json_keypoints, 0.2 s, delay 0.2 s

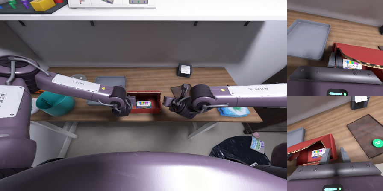R 455 -151 176, 68 9 -72, -9 -98 -20, 33. L 496 102 142, 77 2 -64, 6 -100 5, 2. Base. Head 0 54. Camera 127 -2 677, 58 0 -81, 0 -100 0
{"right": {"points": [372.6, -161.7, 262.8, 456.9, -125.5, 181.0, 452.3, -177.3, 170.6]}, "left": {"points": [404.1, 100.3, 219.2, 497.0, 91.1, 143.0, 495.6, 113.1, 141.9]}, "base": [0.0, 0.0, 0.000], "head": [0.002, 0.949]}

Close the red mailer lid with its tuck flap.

{"right": {"points": [410.7, -212.4, 282.8, 463.6, -129.8, 208.2, 451.4, -172.2, 173.7]}, "left": {"points": [404.8, 101.1, 218.9, 497.2, 92.5, 142.1, 496.0, 112.5, 141.0]}, "base": [-0.1, -0.1, 0.000], "head": [0.000, 0.949]}
